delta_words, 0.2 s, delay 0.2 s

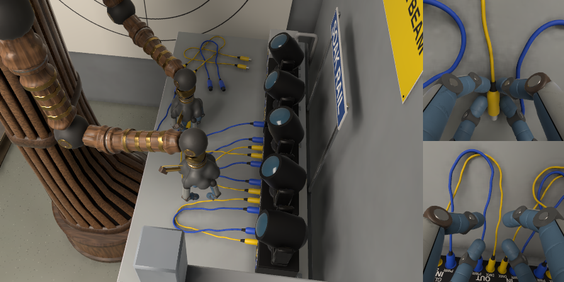R -11 1232 653, 9 100 0, 66 -6 75, 43, tips 0 -31 179, 32 0 179, 1 31 179, -31 0 179. L -76 1374 1019, 0 100 0, -88 0 -48, 23, tips 0 18 178, 19 0 178, 1 -25 178, -25 0 178. Base. Camera 1391, 1 82 57, 100 -2 0

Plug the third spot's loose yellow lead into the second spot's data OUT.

R right 0 open 1t500501499i500501500m500500500r500500500 L up 1 away 1 tipaway 0 close 18t500492495i485501492m499515493r514500493 B500500500
